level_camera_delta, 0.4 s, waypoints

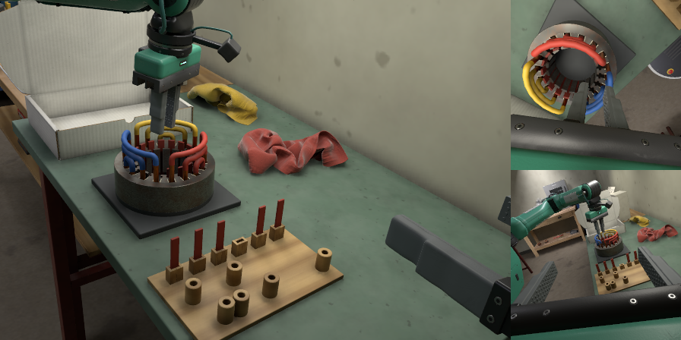R 160 180 272, -51 7 86, 86 12 50, 110. L -117 329 725, -9 100 3, -42 -1 -91, 21. Camera 496, 4 48 87, 100 -9 0

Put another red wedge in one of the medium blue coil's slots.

R500500500500500500500 L572505409500537499500
